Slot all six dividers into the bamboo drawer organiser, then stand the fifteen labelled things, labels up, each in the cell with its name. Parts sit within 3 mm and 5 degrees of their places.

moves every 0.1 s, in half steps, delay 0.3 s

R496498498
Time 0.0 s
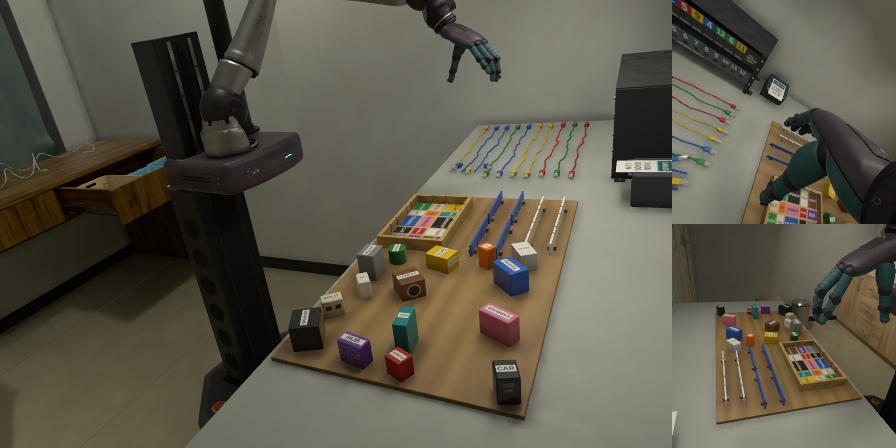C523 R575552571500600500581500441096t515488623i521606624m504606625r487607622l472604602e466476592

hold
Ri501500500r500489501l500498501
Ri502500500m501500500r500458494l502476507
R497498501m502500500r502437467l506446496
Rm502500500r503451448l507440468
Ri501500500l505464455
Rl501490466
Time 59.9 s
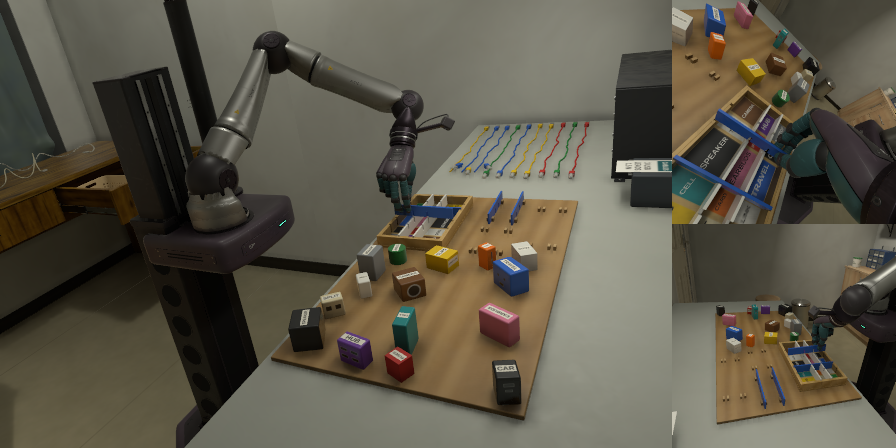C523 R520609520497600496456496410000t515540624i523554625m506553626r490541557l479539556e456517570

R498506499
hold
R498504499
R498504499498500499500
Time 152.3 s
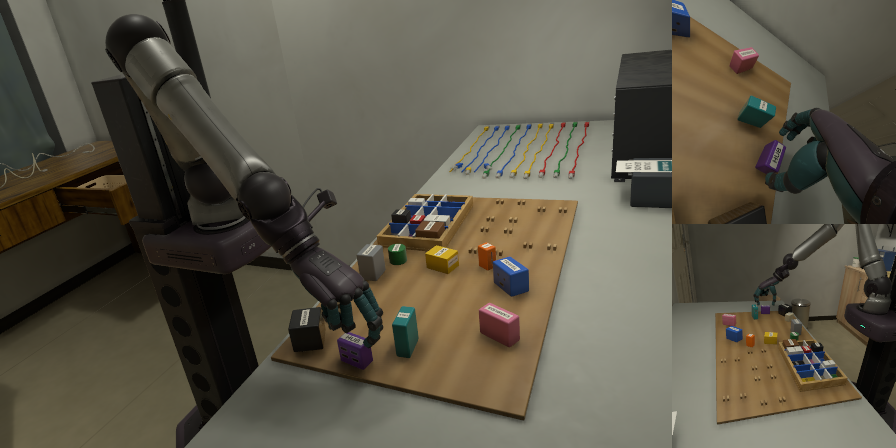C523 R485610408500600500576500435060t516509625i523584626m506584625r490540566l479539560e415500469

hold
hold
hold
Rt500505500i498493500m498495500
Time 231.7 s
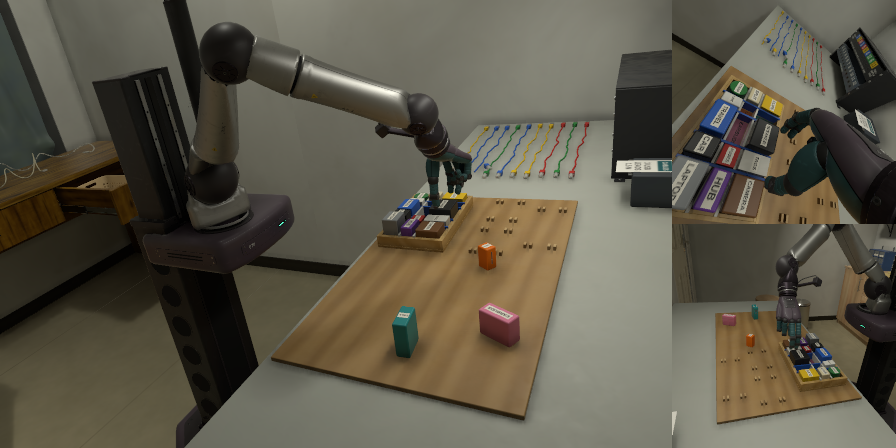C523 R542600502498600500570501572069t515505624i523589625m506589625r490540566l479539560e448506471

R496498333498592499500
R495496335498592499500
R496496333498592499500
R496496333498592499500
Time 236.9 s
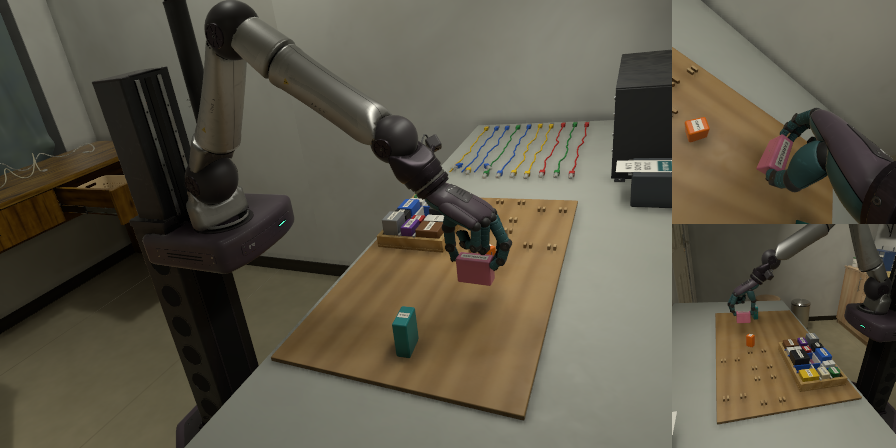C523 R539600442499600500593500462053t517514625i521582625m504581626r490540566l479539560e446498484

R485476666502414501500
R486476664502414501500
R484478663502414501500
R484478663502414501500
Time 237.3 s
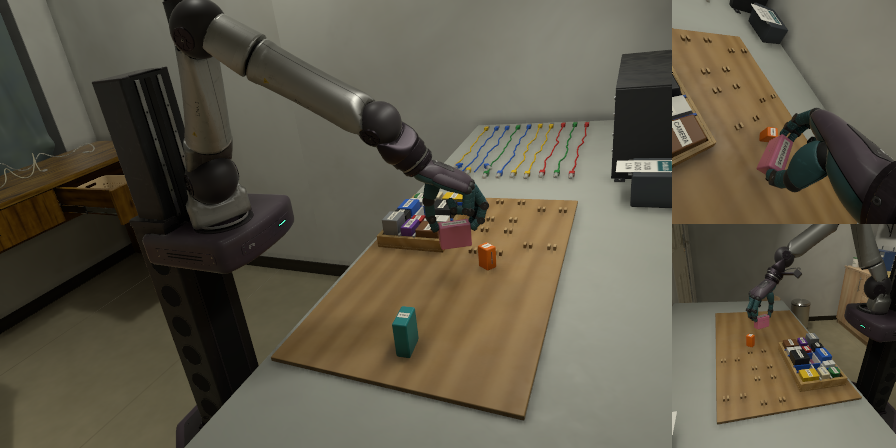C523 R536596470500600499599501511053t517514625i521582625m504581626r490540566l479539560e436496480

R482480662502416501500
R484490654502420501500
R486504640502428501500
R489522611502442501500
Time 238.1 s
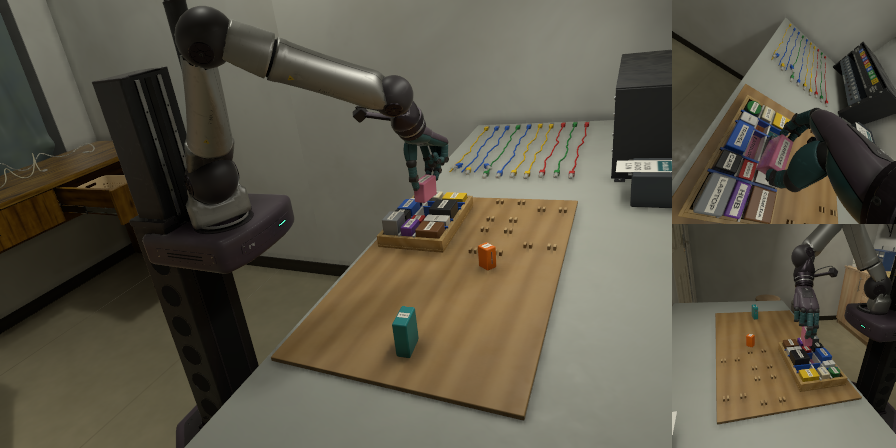C523 R531594519499600498553502585053t517514625i521582625m504581626r490540566l479539560e445502474

R497520501
R498510499
hold
hold
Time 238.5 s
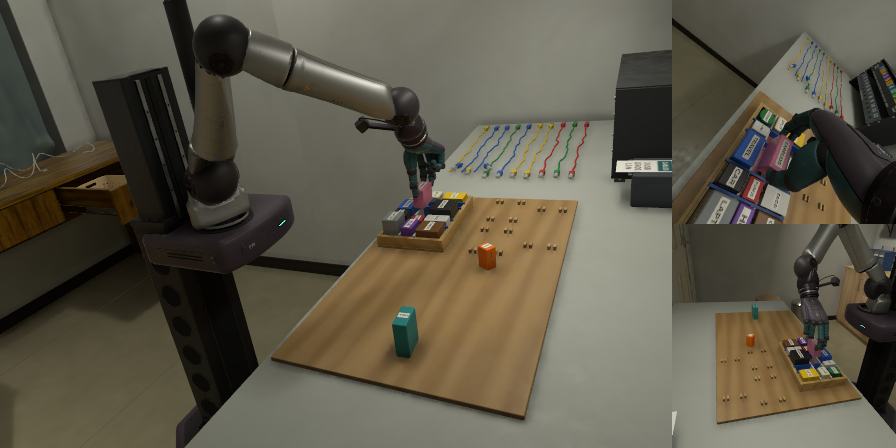C523 R531601524499600499547501589053t517514625i521582625m504581626r490540566l479539560e449505473

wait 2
R498502499498498495500
R498504499497498492500
R498508499
R498510499
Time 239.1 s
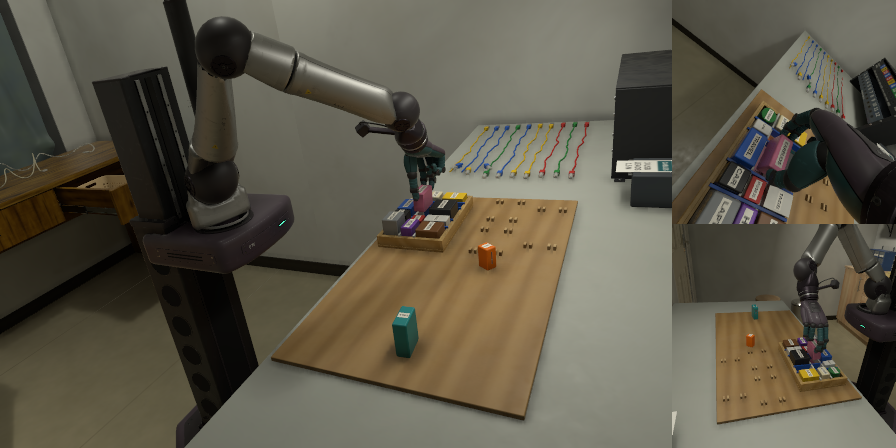C523 R531602524499600499547501588053t517514625i521582625m504581626r490540566l479539560e449506472

R498512499
R498512499
R498512499
R498512499
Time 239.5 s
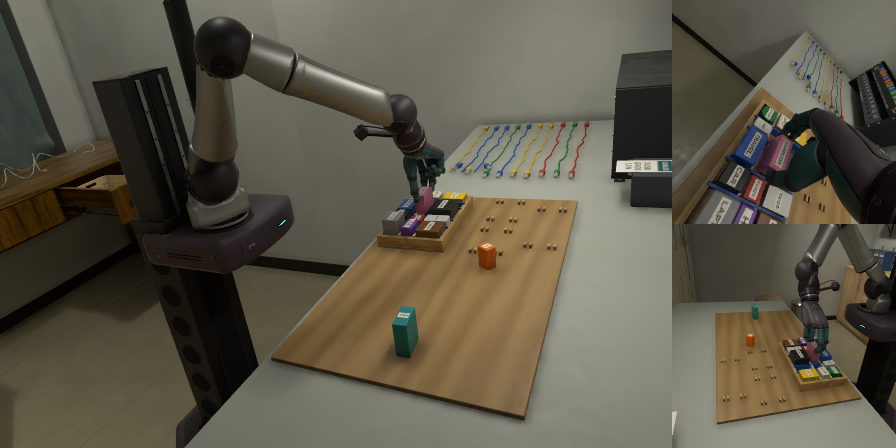C523 R531604523503600498546501589053t517514625i521582625m504581626r490540566l479539560e449506472

R498512499
R498512499
R497512501
R497512501
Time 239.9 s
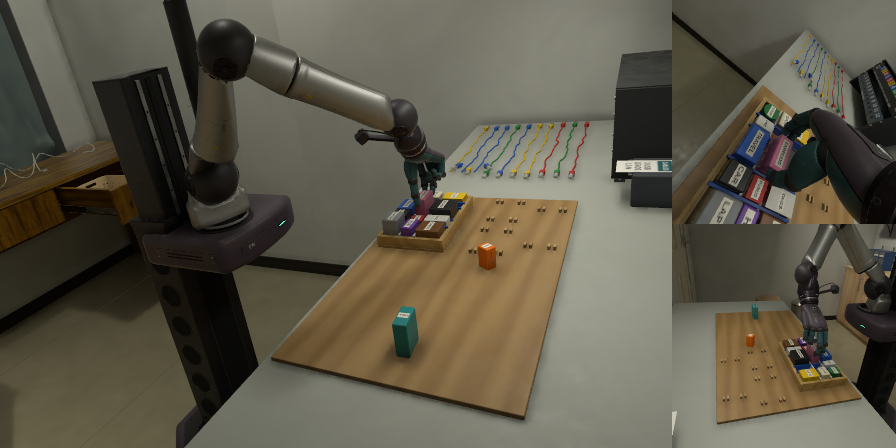C523 R531606523503600498546501589053t517514625i521582625m504581626r490540566l479539560e450507471

R497512501
R498512499
R498512499
R498512499
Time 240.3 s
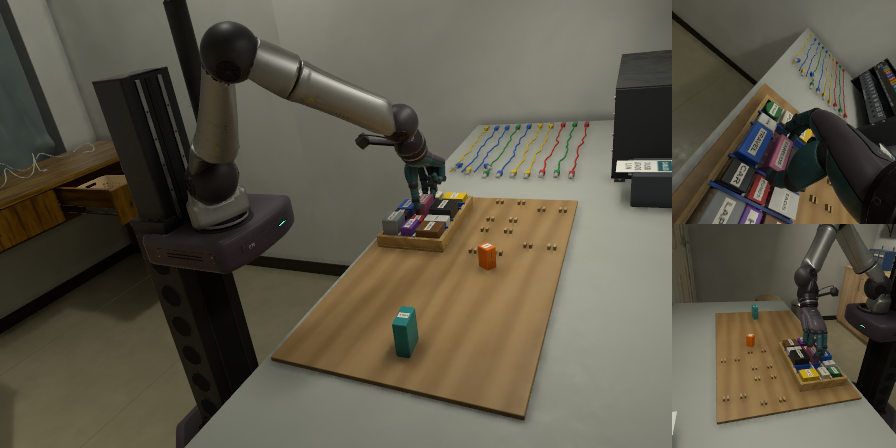C523 R531608523503600498546501589053t517514625i521582625m504581626r490540566l479539560e452508471

hold
hold
hold
Rt500507500i500497500m500496500
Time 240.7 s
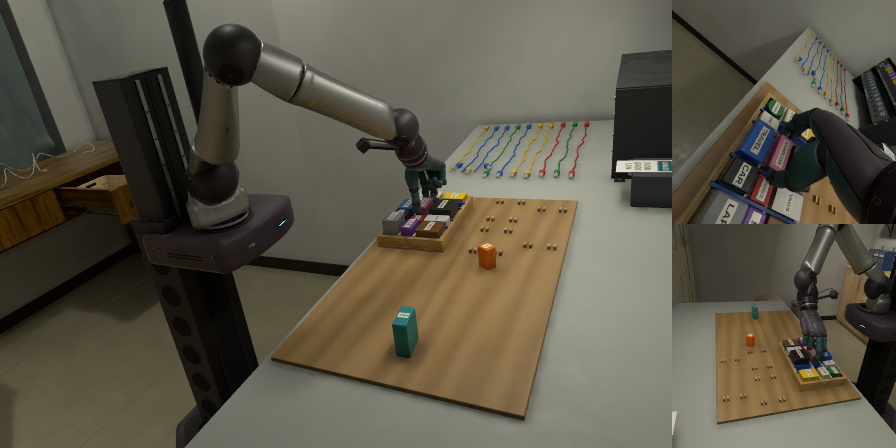C523 R531610523503600498546501589053t517514625i521582625m504581626r490540566l479539560e453509470

R498496499t500502500i500499500m500499500
R498494499t500499500i500501500m500501500
R498490499t500497500i500503500m500503500
R498482499t500496500i500505500m500504500
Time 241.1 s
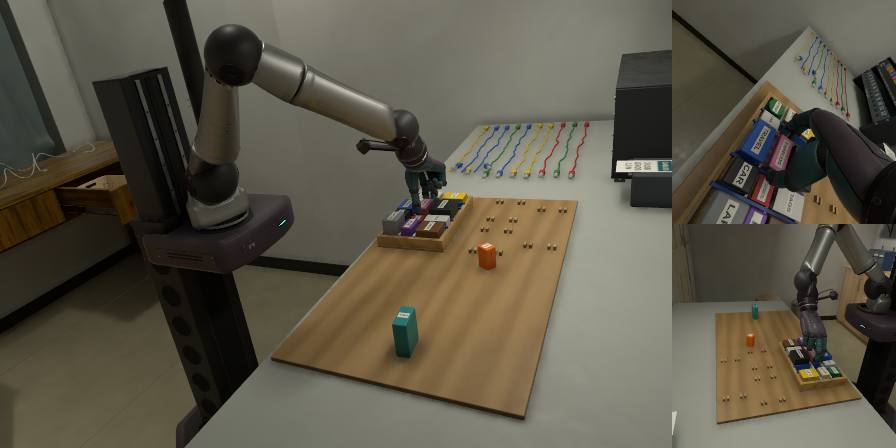C523 R531610523502600498546501589054t517513625i521582625m504582626r490540566l479539560e453509470

R497474497
R494462484500506500500t499497500i501500500m501502500
R489456465500512500500m502501499
R481456433500526500500t499499499i501499500m502500499
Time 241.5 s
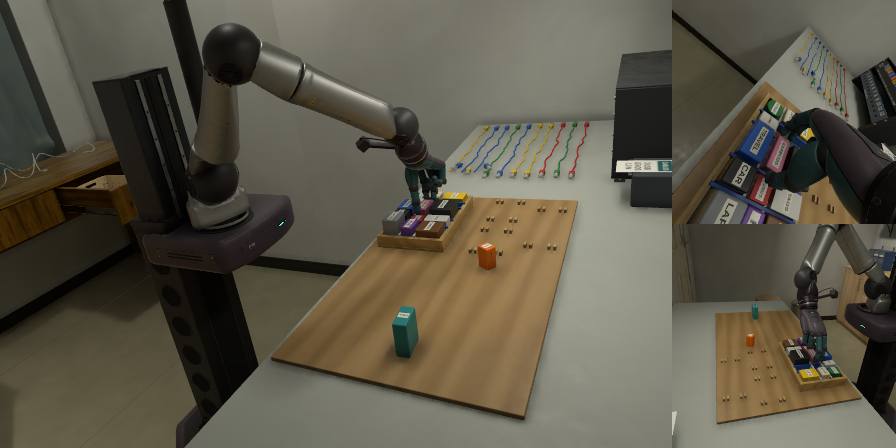C523 R531608523503600498546501589062t517509625i521587625m504586626r490540566l479539560e451508471

R474464404500536500500t499500499i501500500
R468476377502548501500
R467484359502554501500i501500500
R464490350502558501500
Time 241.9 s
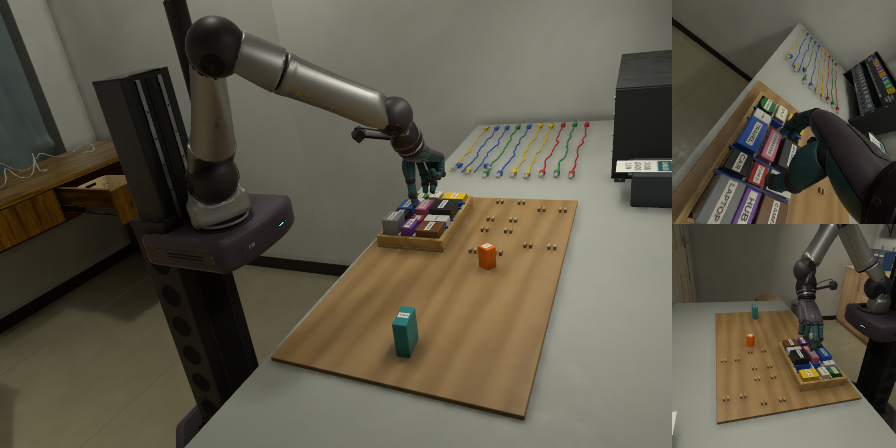C523 R529601514502600497556501583063t516508624i523586625m506586625r490540566l479539560e442503471

R463490347500560500500
R462492346500560500500
R461492348500560500500
R462492346502560501500
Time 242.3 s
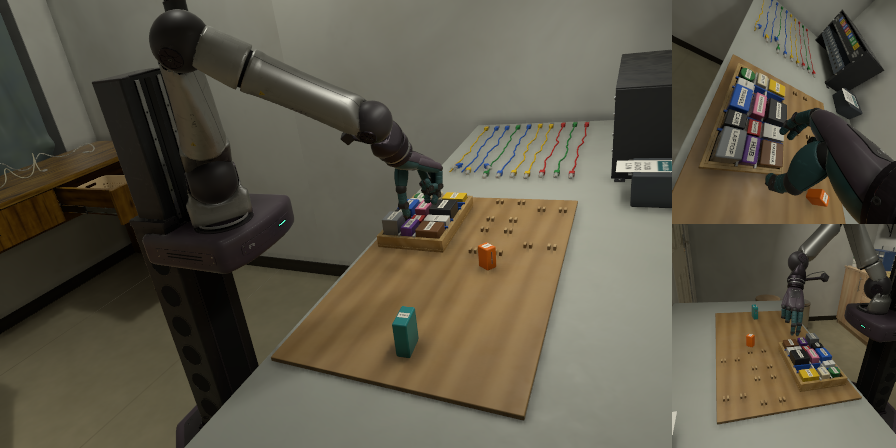C523 R524599490501600498580500560063t516508624i524586625m506586625r490540566l479539560e429499472

R462490346502560501500
R462490346500560500500
R461490348500560500500
R463492349500560500500
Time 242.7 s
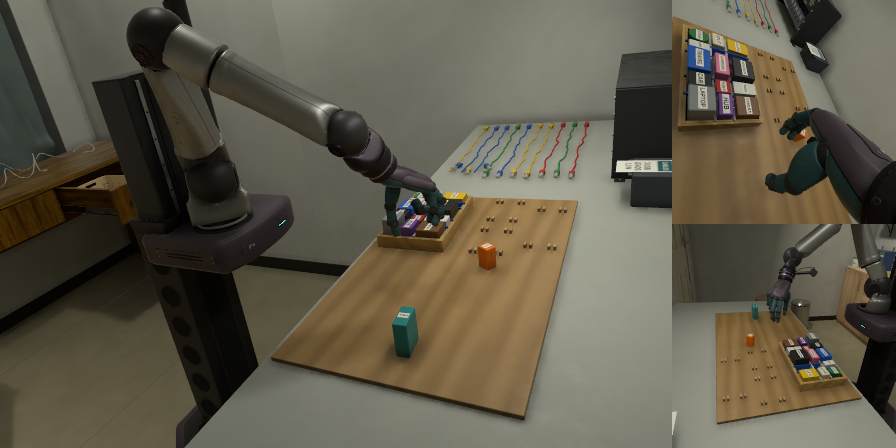C523 R518598464500600499596500529063t516508624i524586625m506586625r490540566l479539560e422497473

R463492349500560500500
R465494359500556500500
R467496370500552500500
R473502390500544500500
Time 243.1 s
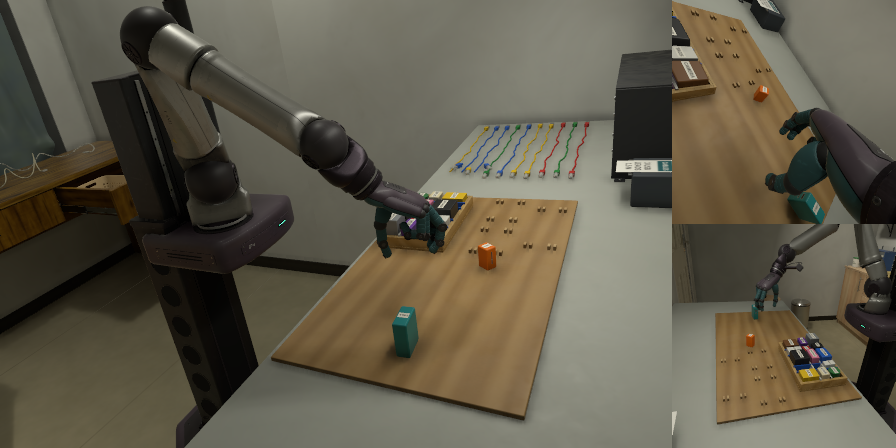C523 R512597438500600500600500494063t516508624i524586625m506586625r490540566l479539560e420497474

R478508410498536499500
R483514434498526499500
R487516455498518499500
R491516475500510500500
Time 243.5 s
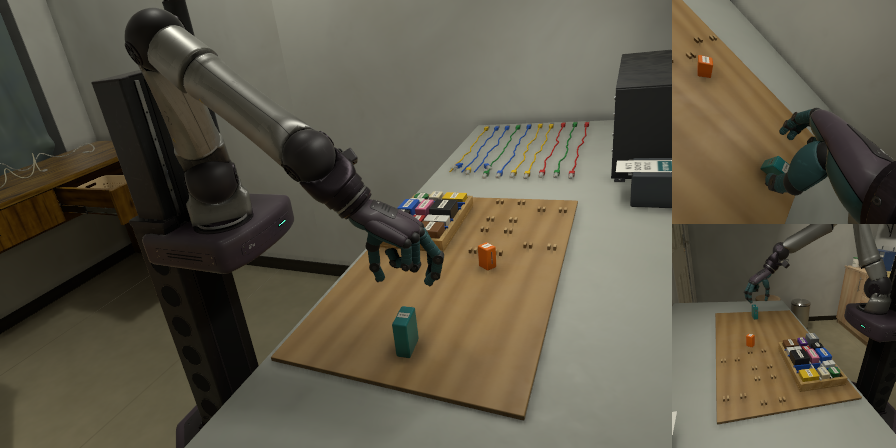C523 R508597418500600500595500467063t516508624i524586625m506586625r490540566l479539560e423498472

R495512487500506500500
R498508495
hold
hold
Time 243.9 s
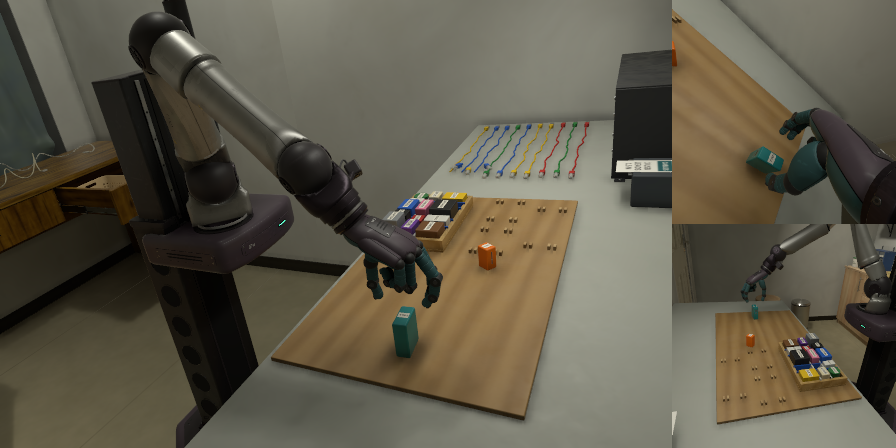C523 R506600412500600500591500460063t516508624i524586625m506586625r490540566l479539560e425500470

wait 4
R498498504
hold
hold
hold
R499502502t499507500i500494500m501494500
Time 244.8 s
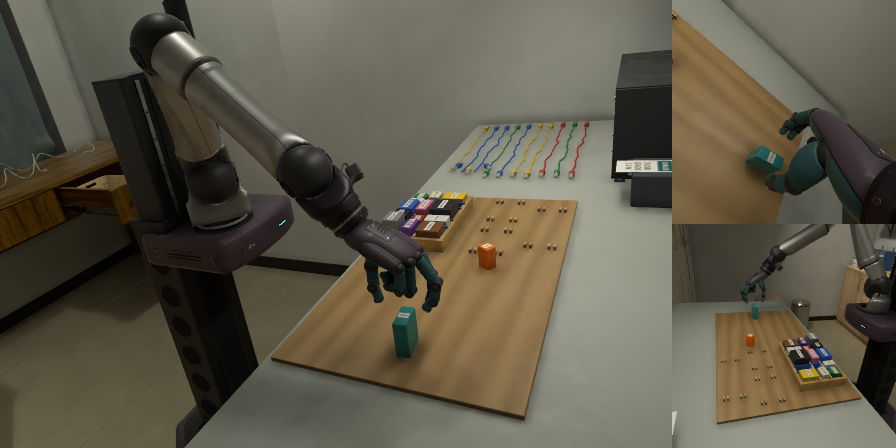C523 R506600412500600500591500459063t516508624i524586625m506586625r490540566l479539560e425500470

R499506502t499513500i500488500m501488500
R498508504t500512500i500488500m500488500
R497508503t500503500i500499500m500499500r500500499l500500499
R497508503t501508499i500497499m500497499r500500498l500501498
R497508501t500499500i500498500m500498500r499500500l501500500
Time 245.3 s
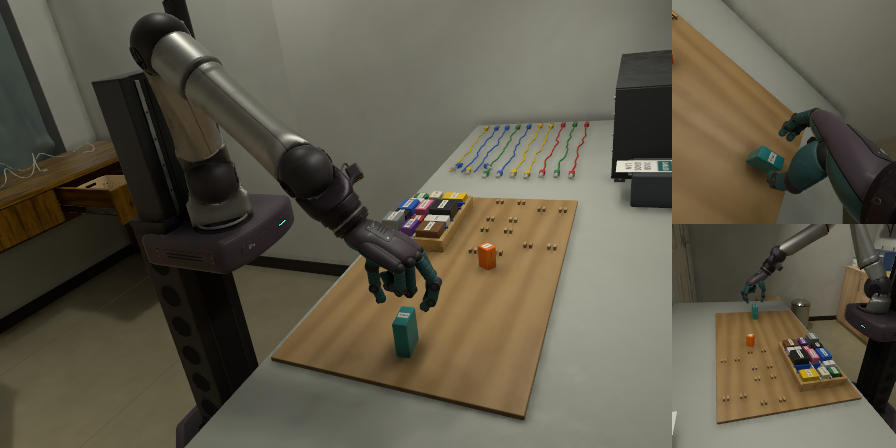C523 R506601412500600500591500459045t515517624i524577626m507577626r490540566l479539560e425500469

R499508502t500505499i500494499m500494499r500500499l501500499
R499508502t500499500i500499500m500498500r500500501l500500501
R499514502t500505500i500499500m500498500r501500500l500500499
R499520502t500498501i500502501m500501501r500500501l500500501
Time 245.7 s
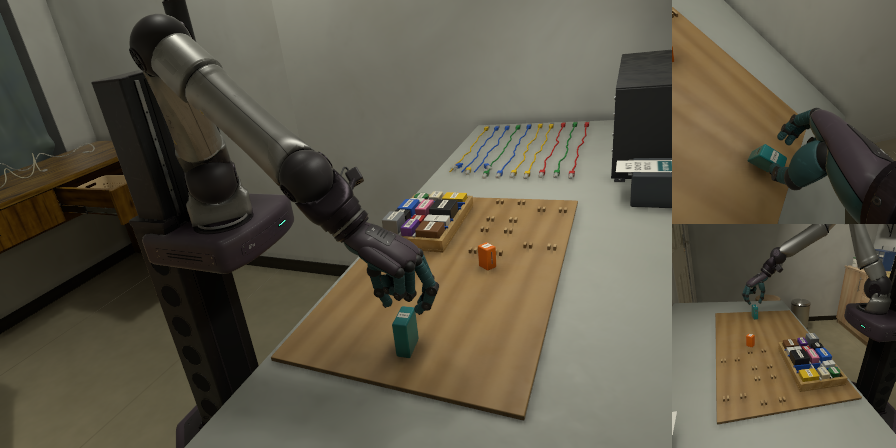C523 R506602412500600500591500459036t515522624i524573625m506573625r490540565l479539559e425501468

R497524501i500500501m500501500
R497524501
R497518501t500499500
R499512502
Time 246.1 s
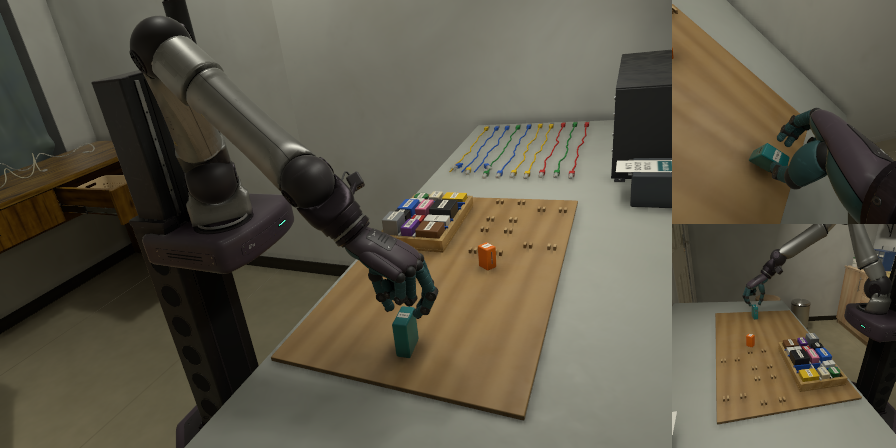C523 R506605412500600500591500459034t515523624i524572625m506571625r490540566l479539559e425502467

hold
hold
hold
hold
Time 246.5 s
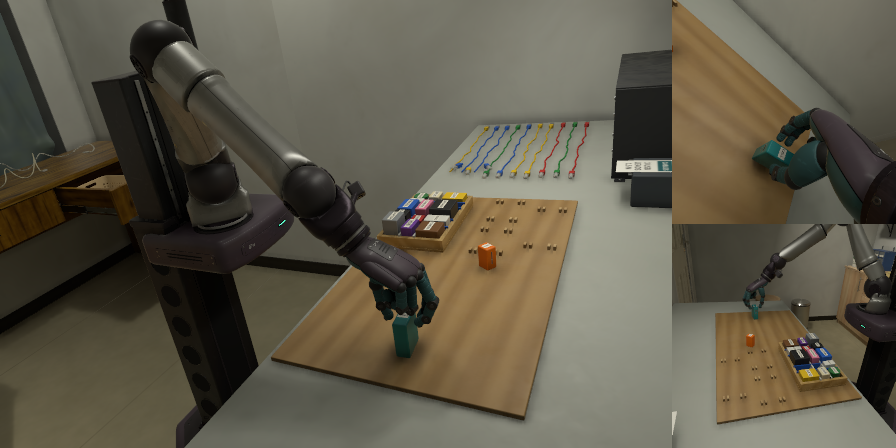C523 R506608412500600500591500459035t515522625i524572626m506572625r490540566l479539560e426503465

Rt500508500i498497500m498496501
hold
Rt501509500i498497500m498496501
Rt501507500i499497500m499496500
Ri500497500m499496500
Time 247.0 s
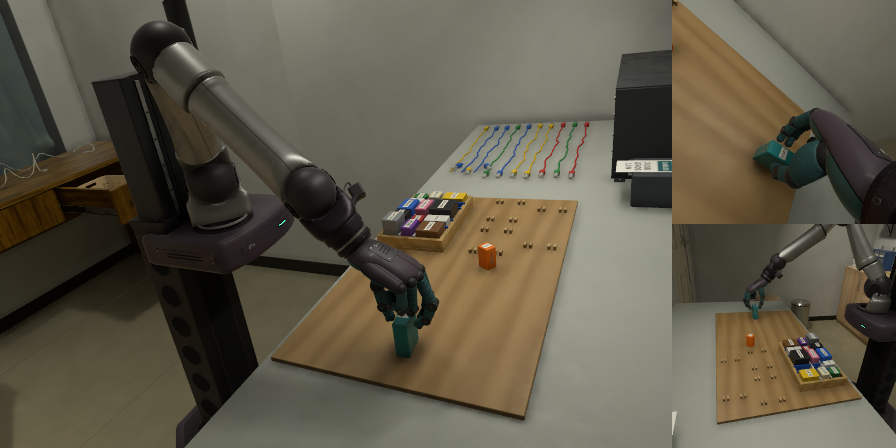C523 R506609412500600500591500459027t515527625i522569626m505569626r490540566l479539560e426503465

Rt501504500i500497500m500495500
Rt501507498i500497500
Rt500508498i500497500m500495499
Rt499509498i500497500m500495499
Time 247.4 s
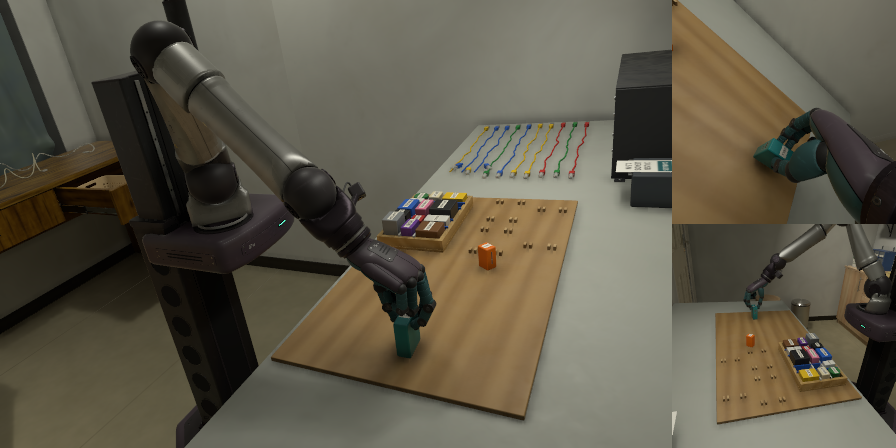C523 R506609412500600500591500459020t516531625i522567626m504565627r490540566l479539560e426503465

Rt499510498i500496500
hold
Rt498509498
hold
hold
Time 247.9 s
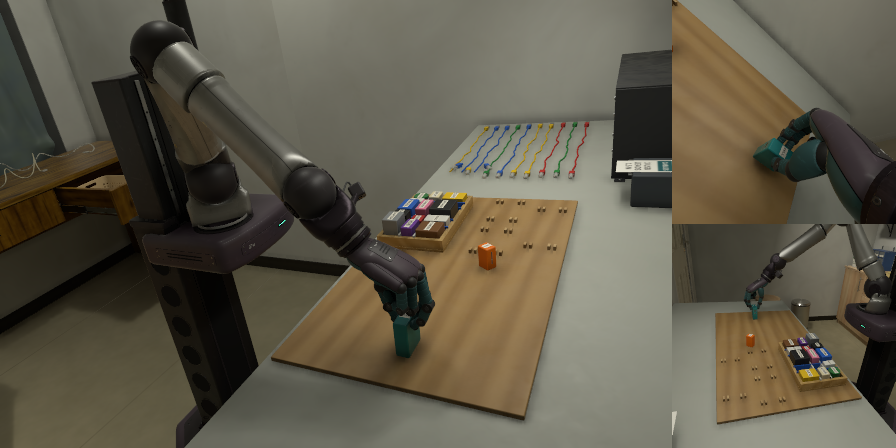C523 R506608412500600500591500459019t516532625i522567627m503565627r490540566l479539560e426503465

R498490499
R499478502500498500500
R504462515500494500500
R511452535500486500500
R522450566498476499500
R531456594500464500500
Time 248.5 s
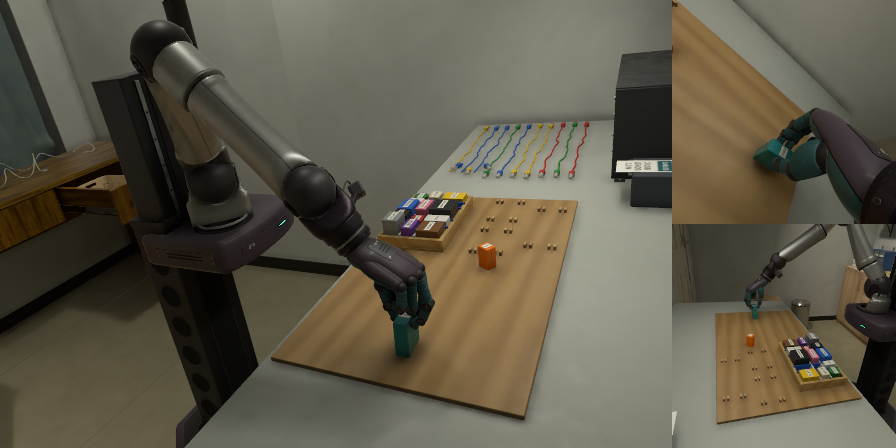C523 R506607412500600500591500459019t515532625i522567627m503565628r490540566l479539560e425502467

R542464620500454500500
R546470637501446498500
R550474646501442498500
R552476648501442498500
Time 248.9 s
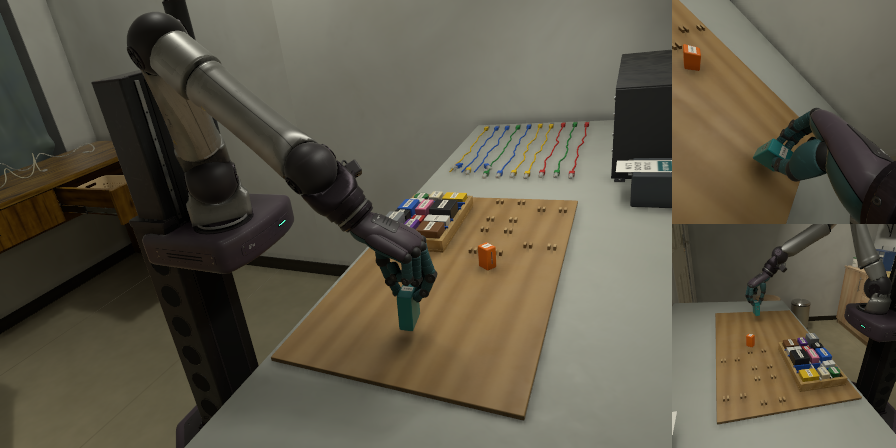C523 R510599423500600500596500474019t515532625i522567627m503565628r490540566l479539560e423499472

R553478651501442498500e515494511
R551478650501442498500e521498507
R551478650501442498500
R551478650501442498500
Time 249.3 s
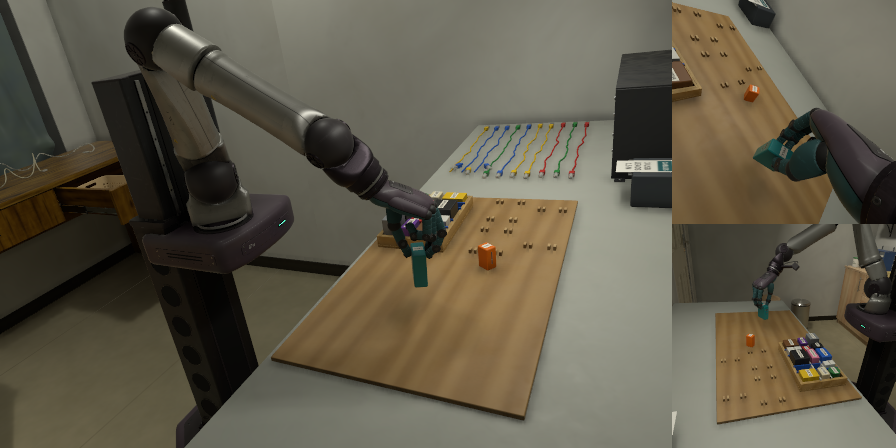C523 R518595447501600500600499506019t515532625i522567627m503565628r490540566l479539560e423497474

R552478648501442498500
R552478648501440498500
R552480648501440498500
R551482650503442499500
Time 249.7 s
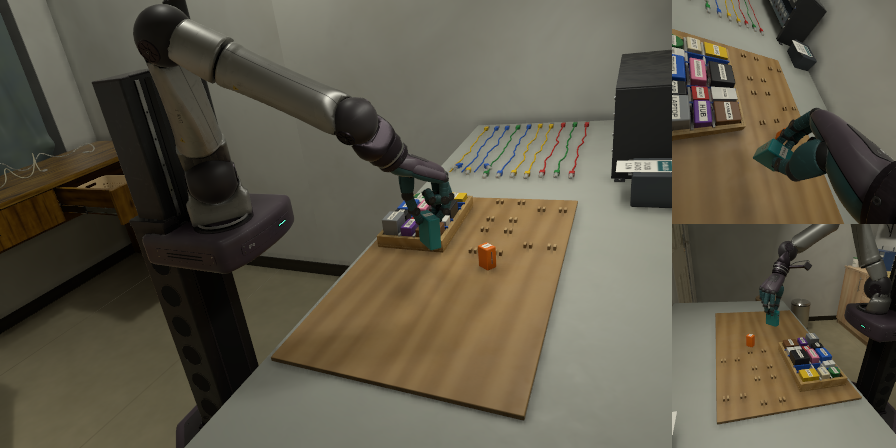C523 R527592473502600500592498539019t515532625i522567627m503565628r490540566l479539560e428498474

R553486651503442499500
R552490648502442501500
R548498641500446500500
R541508627501450498500
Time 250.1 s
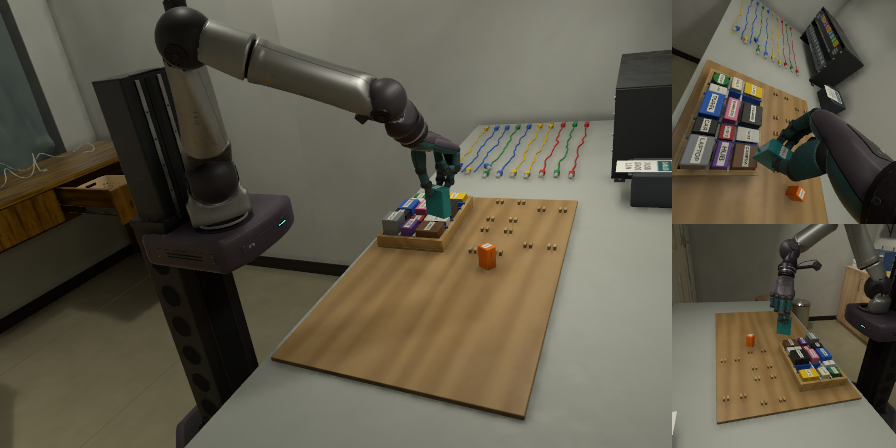C523 R536589498502600501573498568019t515532625i522567627m503565628r490540566l479539560e439501473

R533524601501460498500
R523536573501472498500
R513542540501484498500
R504538517
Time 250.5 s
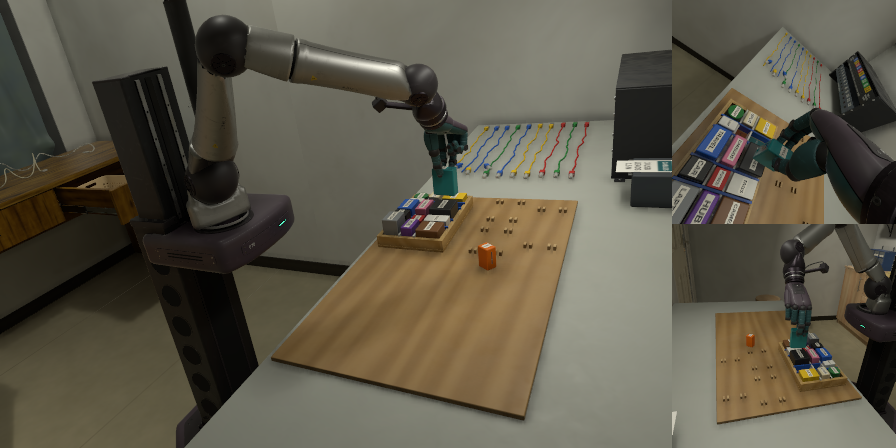C523 R544589521501600502549498587019t515532625i522567627m503565628r490540566l479539560e455508474

R498530504
R498520499
hold
hold
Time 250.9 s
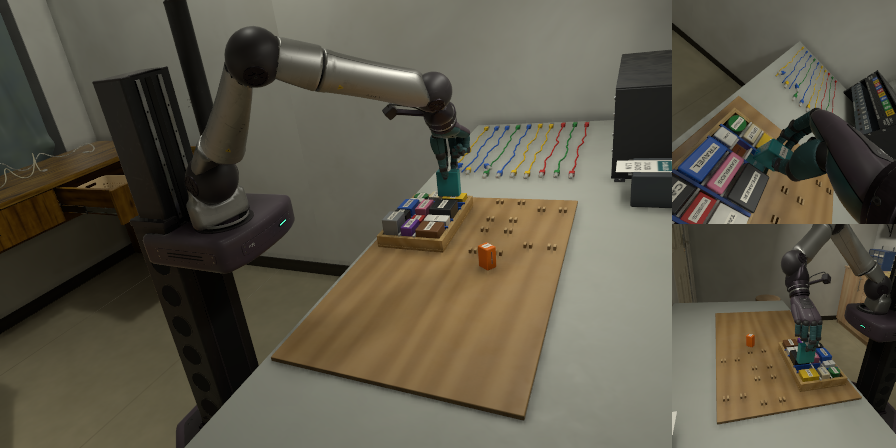C523 R547596528501600502540497592019t515532625i522567627m503565628r490540566l479539560e461512473

hold
hold
hold
hold
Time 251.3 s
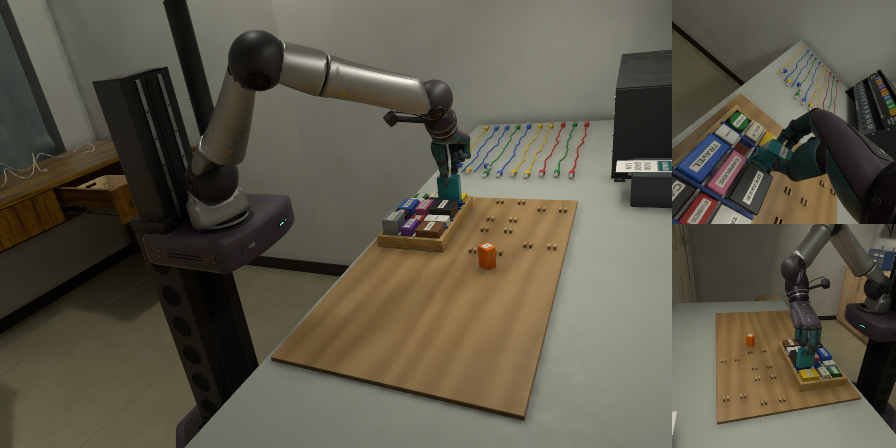C523 R547598528502600502540497592019t515532625i522567627m503565628r490540566l479539560e461513473

R496498498
hold
R497496497
R496496498
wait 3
R498500499
R496502498502502501500
R496506498502504501500
R496510498
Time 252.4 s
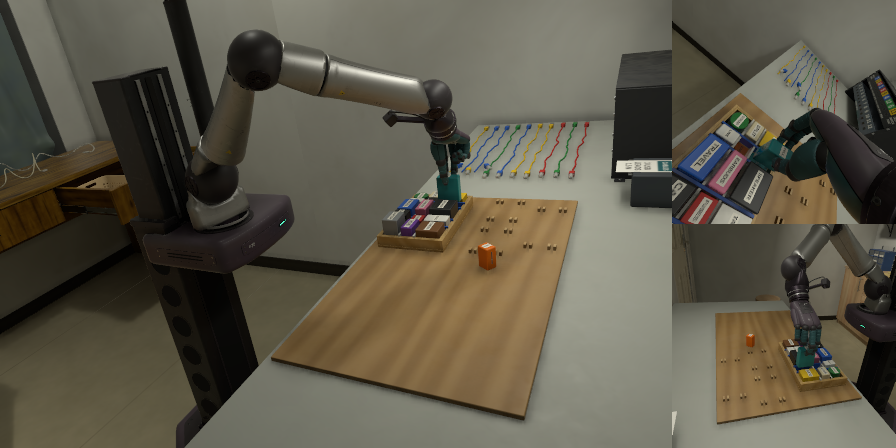C523 R547598528502600502540497592019t515532625i522567627m503565628r490540566l479539560e461513473

R498512499
R498512499
R498512499
R496512498
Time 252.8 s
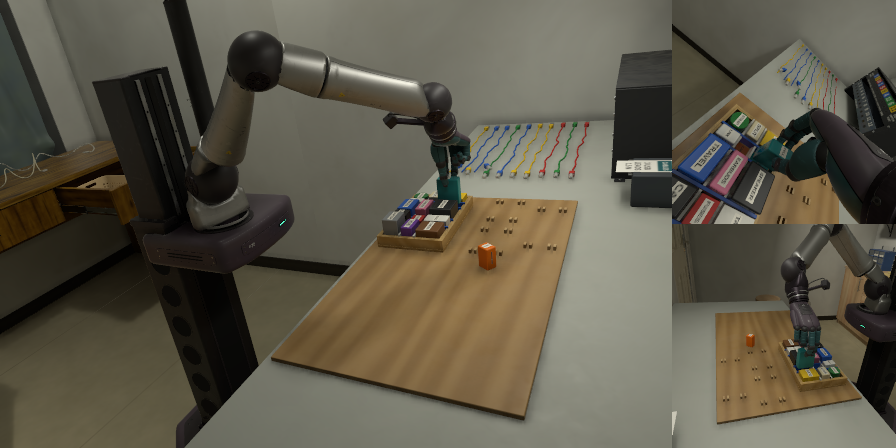C523 R546600528501600503542497591019t515532625i522567627m503565628r490540566l479539560e461513472

R496512498
R498510499
R498510499
R497510501
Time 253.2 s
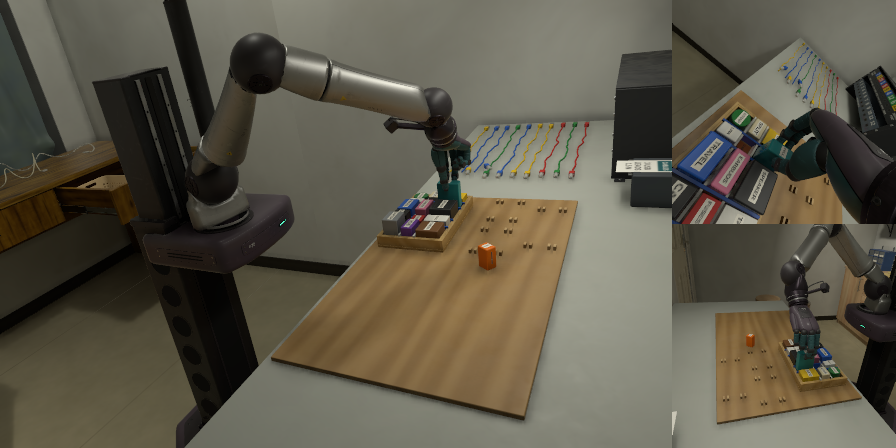C523 R546602528501600503541497591019t515532625i522567627m503565628r490540566l479539560e462514472

R497512501
R497512501
R498512499
R498512499
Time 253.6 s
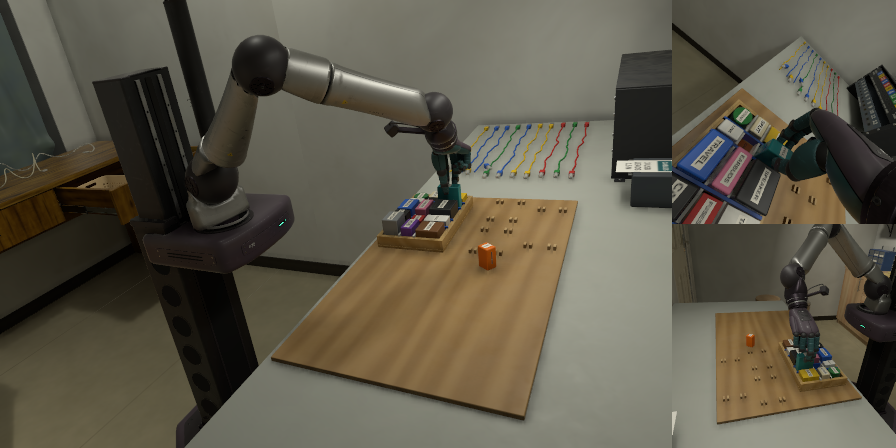C523 R546604528501600503541497591019t515532625i522567627m503565628r490540566l479539560e463515471

R496510498
hold
R498498499
R498498499t498503498
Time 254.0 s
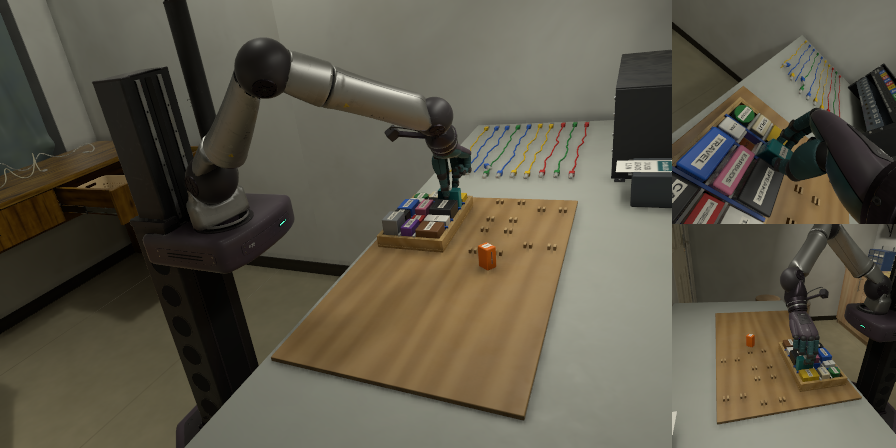C523 R547606528501600503541497591019t515532625i522567627m503566628r490540566l479539560e464516471

Rt498502498
Rt497501498
Rt498505498
Rt499510498i500497500
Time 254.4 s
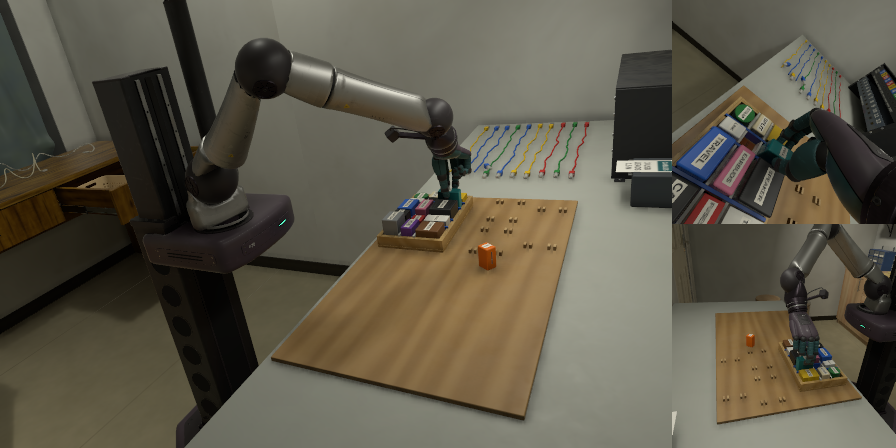C523 R547606528501600503541497591020t514531625i522566627m503565627r490540566l479539560e464516471

Rt500513498
Rt500505499i500498500m500498500
R498494499t500498500i500499500m500499500
R498492499t500495499i500501499m500501499
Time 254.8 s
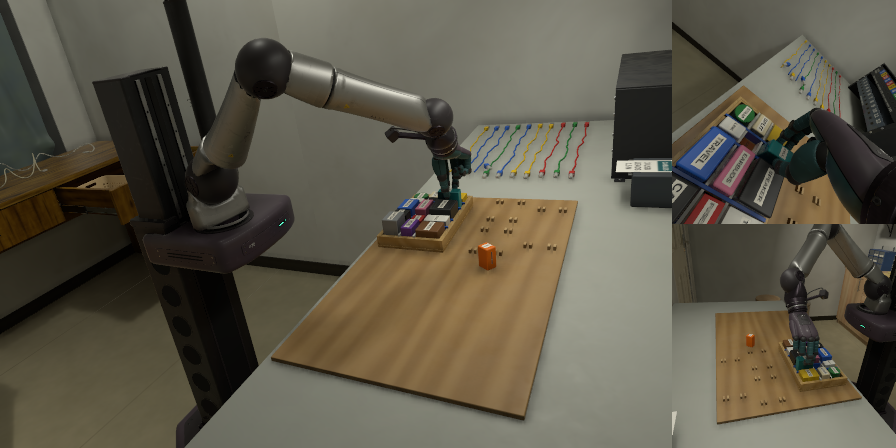C523 R546606528501600503541497591019t514531625i522566628m503565627r490540566l479539560e464516471

R498490499t500494499i499504499m500504499
R496484498t500491500i500510499m500509499
R496478498t501494500i501507499m502507499
R498468488500504500500t501497500i502502499m502503499
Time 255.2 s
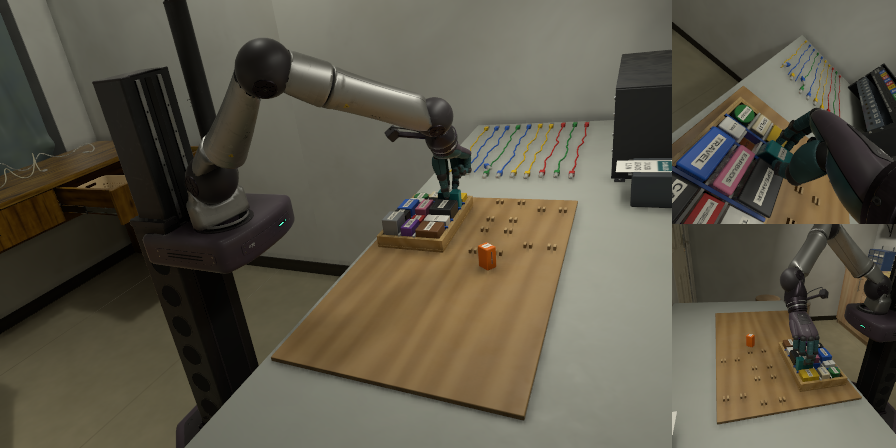C523 R547606528501600503541497591025t514527624i521567627m503567627r490540566l479539560e464516471

R500458470500510500500t501500500m502500499
R503460438500520500500m501499499
R503468408500530500500
R505482378498538499500i500499500
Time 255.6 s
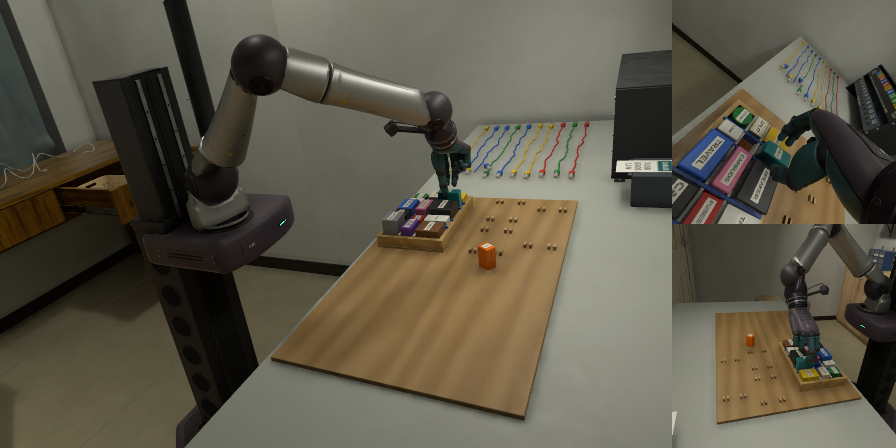C523 R547601526501600503543497590037t515521624i523573626m505573626r490540566l479539560e461514472

R507494357497546501500
R508502345497550501500
R508504340499552502500
R508506345499550502500
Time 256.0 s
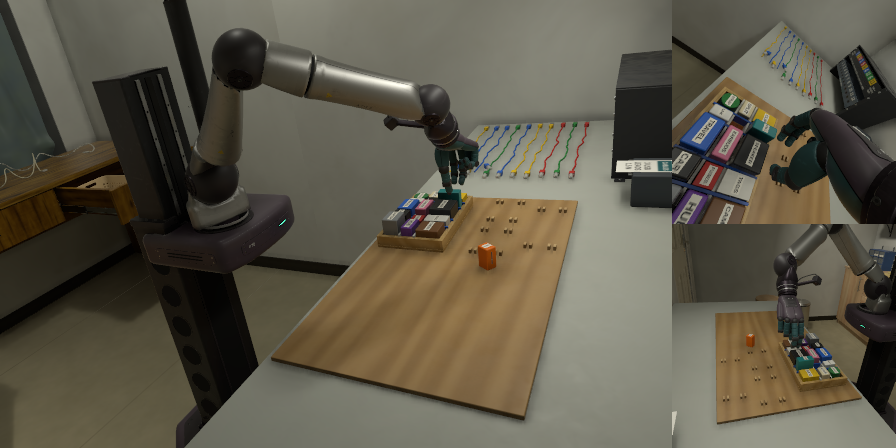C523 R548597508502600502560497580036t515522624i523572626m506572625r490540566l479539560e454511469

R508508355499546502500
R505512376497540501500
R506516396497534501500
R503520423497526501500
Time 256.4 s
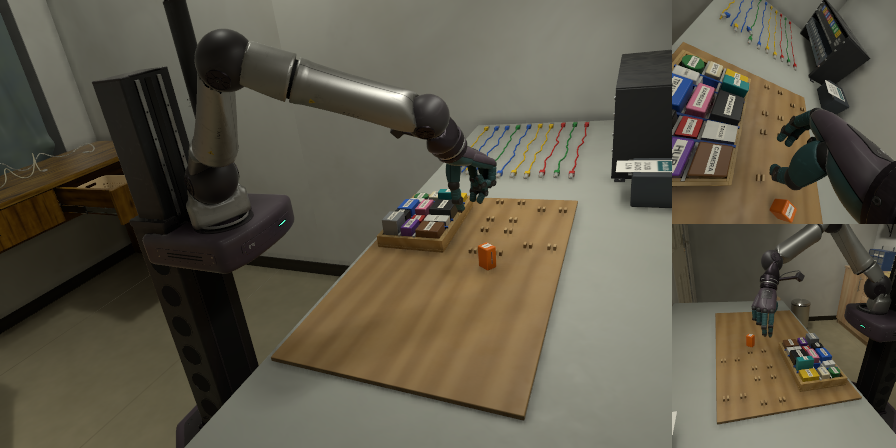C523 R550599482501600502581498559036t515522624i523572626m506572625r490540566l479539560e449511466

R502522444497518501500
R500520465500510500500
R500516480500506500500
R499510491
